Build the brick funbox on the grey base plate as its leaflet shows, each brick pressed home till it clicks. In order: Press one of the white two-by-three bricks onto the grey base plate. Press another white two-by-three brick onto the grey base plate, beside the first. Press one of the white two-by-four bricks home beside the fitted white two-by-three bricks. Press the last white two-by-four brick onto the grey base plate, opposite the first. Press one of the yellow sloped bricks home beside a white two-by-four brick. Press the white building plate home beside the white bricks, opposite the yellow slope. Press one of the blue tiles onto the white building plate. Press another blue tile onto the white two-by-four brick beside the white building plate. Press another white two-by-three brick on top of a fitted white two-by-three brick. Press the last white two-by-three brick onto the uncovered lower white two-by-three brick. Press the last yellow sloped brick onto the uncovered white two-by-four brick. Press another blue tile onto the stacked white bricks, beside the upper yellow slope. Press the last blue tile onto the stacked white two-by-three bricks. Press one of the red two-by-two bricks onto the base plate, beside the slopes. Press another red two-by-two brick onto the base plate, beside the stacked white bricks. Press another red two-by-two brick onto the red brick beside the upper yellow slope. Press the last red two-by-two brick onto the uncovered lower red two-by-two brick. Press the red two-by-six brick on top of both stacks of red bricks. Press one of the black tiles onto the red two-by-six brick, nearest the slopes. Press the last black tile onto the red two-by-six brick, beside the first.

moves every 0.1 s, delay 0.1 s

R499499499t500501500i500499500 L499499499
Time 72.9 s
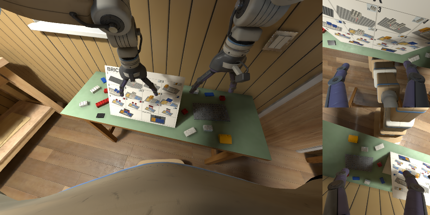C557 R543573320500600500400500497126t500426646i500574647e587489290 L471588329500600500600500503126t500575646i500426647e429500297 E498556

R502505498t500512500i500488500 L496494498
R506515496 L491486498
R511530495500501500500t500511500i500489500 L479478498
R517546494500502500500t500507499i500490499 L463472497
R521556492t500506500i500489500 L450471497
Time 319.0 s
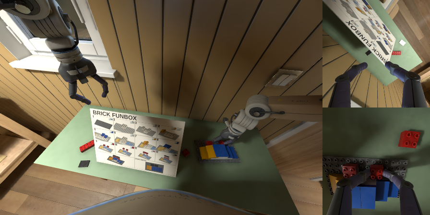C548 R582647317500600501600500501025t500480645i500521646e613543289 L433569327500600500424501435042t500529646i500471646e400490283 E500548

R500499498499500501500
R500499498
R500499498500500501500
hold
hold
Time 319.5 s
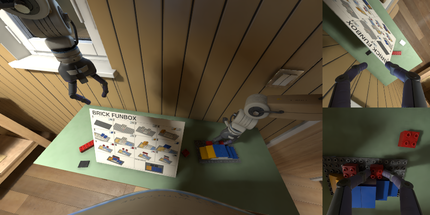C548 R582647316500600500600500501025t500480645i500521646e613542288 L433569327500600500424500435042t500529646i500471646e400490282 E500548

R500499498t500518493i500472488
Rt500506498i500490497
R500498499t500499500i500501500
R500497499t500497500i500503500
R500494499t500496500i500505500
R500489499t500487500i500512500
R499484499
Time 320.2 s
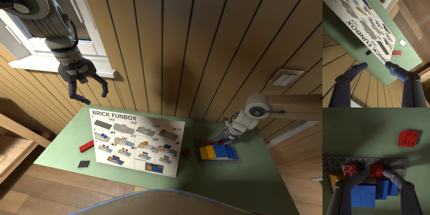C548 R582645316500600500600500501033t500475646i500525646e614541288 L433569327500600500424500435042t500529646i500471646e400490282 E500548

R499482499t500492500i500507500
R500485500500503500500
R500489500500508500500
R502491502500515500500
R503492504500521500500
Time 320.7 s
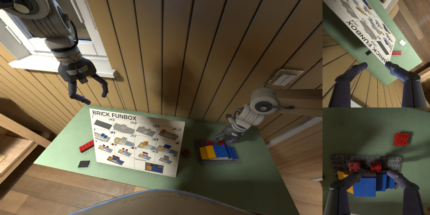C548 R582638316500600500600500493052t500465646i500534647e616538286 L433569327500600500424500435042t500529646i500471646e400490282 E500548

R505492505500527500500
R506493507499533500500
R508495509499539500500
R509496510500542500500
R510496511500545500500
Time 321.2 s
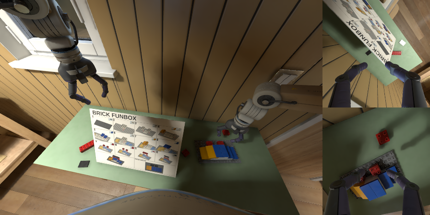C548 R586636320499600499578500438052t500465646i500534647e616538285 L433569327500600500424500435042t500529646i500471646e400490282 E500548

R510497512500549499500e496502503
R510498512500551499500e495501504
R510498512500552500500
R510499512500553500500
R510500512500552499500
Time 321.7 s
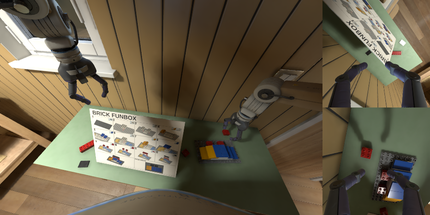C548 R592635327499600499495499400052t500465646i500534647e615541286 L433569327500600500424500435042t500529646i500471646e400490282 E500548

R509500511500551499500
R508501509500550499500
R507502508501547500500
R506503507501545500500
R505503505500541500500
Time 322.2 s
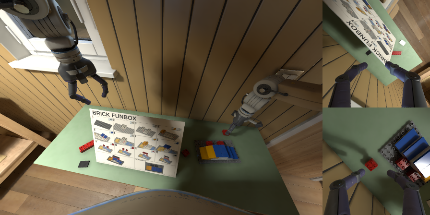C548 R596637333499600500417499444052t500465646i500534647e613545287 L433569327500600500424500435042t500529646i500471646e400490282 E500548

R503503504500535500500
R501503502500530499500
R500503500500525499500
R500502499500517500500
R500501499501510500500
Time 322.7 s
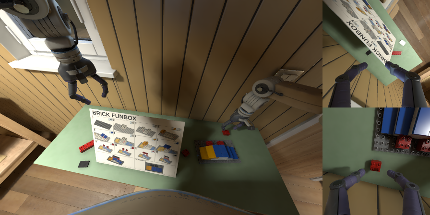C548 R598639335500600500400500498052t500465646i500534647e612548288 L433569327500600500424500435042t500529646i500471646e400490282 E500548

R499500499500504500500
R499499499500501500500
hold
hold
hold
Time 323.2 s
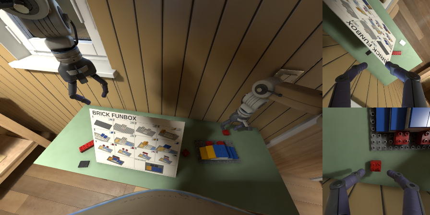C548 R598640335500600500400500504052t500465646i500534647e612549288 L433569327500600500424500435042t500529646i500471646e400490282 E500548

hold
R499498498
hold
R500498498
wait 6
R499505499t500504500i500495500
R499512499
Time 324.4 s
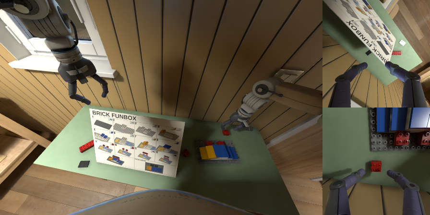C548 R598640335500600500400500504052t500465646i500534647e612549288 L433569327500600500424500435042t500529646i500471646e400490282 E500548

R499515499500501499500t500504500i500495500
R499514498t500504500i500495500
R499510498t500504500i500495500
R500506498t500504500i500495500
Rt500504500i500495500
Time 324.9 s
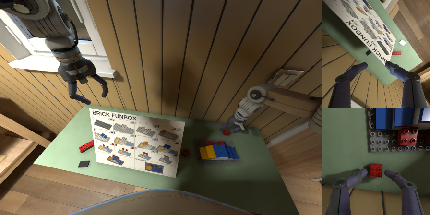C548 R598648335500600500400500505038t500472646i500526647e609553289 L433569327500600500424500435042t500529646i500471646e400490282 E500548

Rt500504500i500495500
Rt500504500i500495500
R499498499t500504500i500495500
R499497499t500503499i500494498
R499494499t500512496i500481493
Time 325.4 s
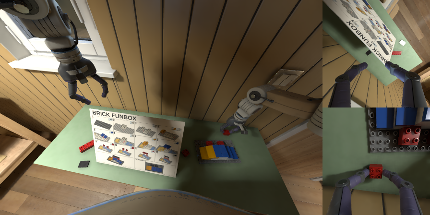C548 R598648335500600500400500505029t500476646i500521647e609553289 L433569327500600500424500435042t500529646i500471646e400490282 E500548

R500489499t500521492i500469485
R499483498t500524490i500466483
R497479497t500525489i500466482e503487501
R488477492500499500500
R477477485t500524490e505487498
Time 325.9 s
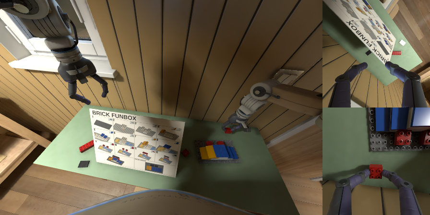C548 R596639334500600501400500505025t500478645i500519646e612548288 L433569327500600500424500435042t500529646i500471646e400490282 E500548

R462481476500498500500e502484501
R451486470499497500500e496483505
R448491467499497501500e489489511
R449494468499498501500e485491513
R461497475499498500500e483494513
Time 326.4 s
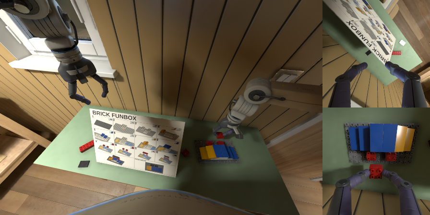C548 R572633320500600501400500501025t500478645i500519646e611541290 L433569327500600500424500435042t500529646i500471646e400490282 E500548

R475498483e488497509
R487498492499499501500
hold
R499498499
hold
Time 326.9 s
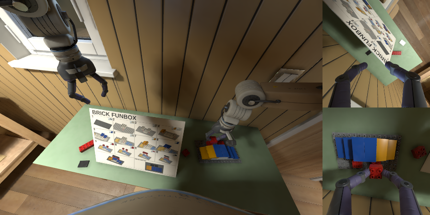C548 R566632316500600500400500499025t500478645i500519646e607539293 L433568327500600500424500435042t500529646i500471646e400490282 E500548

hold
hold
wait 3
R500504500
R500509500
R500512500
